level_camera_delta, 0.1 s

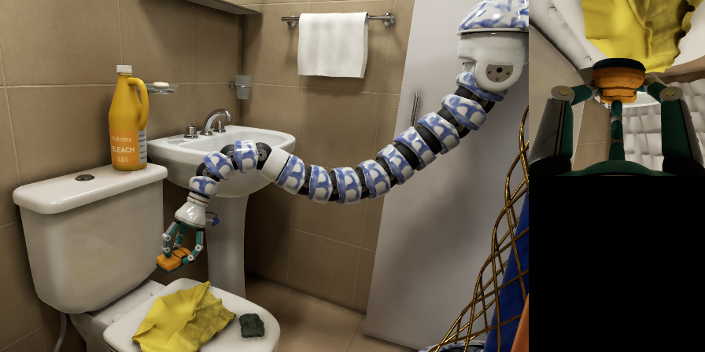R -221 507 893, -33 89 -32, 29 -23 -93, 39, tips 0 -29 147, 27 18 147, -19 11 146. Camera 1130, 1 29 96, 100 -5 0

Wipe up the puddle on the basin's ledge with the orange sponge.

R504438528502521496485t500505499i495494498m501500499
